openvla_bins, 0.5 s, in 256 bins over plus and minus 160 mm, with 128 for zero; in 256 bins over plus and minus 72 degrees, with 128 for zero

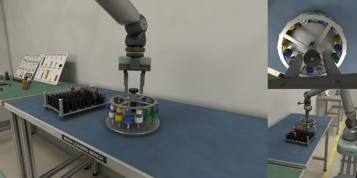R 0 3 520, -3 98 21, 100 3 2, 45. Camera 243, 3 -98 -21

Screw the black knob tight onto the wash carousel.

128 128 128 131 24 106 105
